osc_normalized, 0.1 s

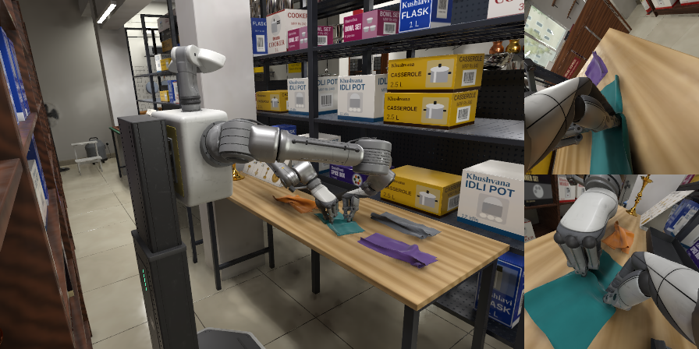R 621 -146 17, -26 2 -97, 0 100 2, 0, tips 17 41 135, 18 57 136, 7 48 68, -11 45 61. L 549 -117 18, 26 -2 -96, 0 100 -2, 0, tips 17 -44 136, 17 -60 136, 7 -47 70, -11 -45 62. Base. Camera -341 -1040 597, 51 81 -28, 84 -54 -6

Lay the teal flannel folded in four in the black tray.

[-0.003, 0.005, 0.012, 0.000, 0.000, 0.000, 1.00, 0.000, 0.000, 0.000, 0.000, 0.000, 0.000, 0.000, 0.000, 0.000, 0.000, 0.000, 0.000, -0.004, -0.004, 0.012, 0.000, 0.000, 0.000, 1.00, 0.000, 0.000, 0.000, 0.000, 0.000, 0.000, 0.000, 0.000, 0.000, 0.000, 0.000, 0.000, 0.000, 0.000, 0.000]
